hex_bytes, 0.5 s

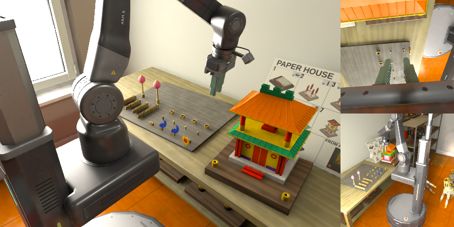R 143 395 805, -9 99 7, -64 0 -77, 24. Base. Camera 651, -1 52 86, 100 2 0

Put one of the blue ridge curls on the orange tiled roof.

4368C4CBD80B74080AC75800800800
